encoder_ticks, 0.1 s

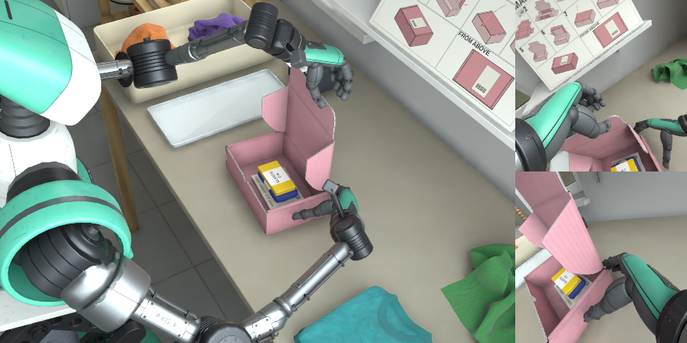R joints 45 27 -33 75 90 -59 7, 579 -49 839, -32 75 -58, 93 37 -3, 96, tips 15 -12 123, 21 105 124, 4 106 126, -12 107 122, -28 105 102. L joints 83 12 -48 89 33 -93 51, 617 -12 1087, 16 -14 -98, -99 2 -17, 30, tips 15 -24 125, 21 -69 125, 4 -69 125, -13 -70 122, -28 -72 110. Torso joints 218. Base. Camera 57 -855 1871, 31 64 -70, 91 -42 1
2560,2355,1676,2902,3069,1382,2122,96,15,-12,123,21,105,124,4,106,126,-12,107,122,-28,105,102,2987,2187,1503,3061,2419,987,2631,30,15,-24,125,21,-69,125,4,-69,125,-13,-70,122,-28,-72,110,218,0,0,2048

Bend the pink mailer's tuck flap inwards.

2553,2358,1675,2915,3066,1386,2129,96,15,-12,123,21,105,125,4,107,125,-12,107,122,-28,104,103,2974,2192,1499,3068,2413,995,2634,30,15,-24,125,21,-69,125,4,-69,125,-13,-70,122,-28,-72,110,218,0,0,2048
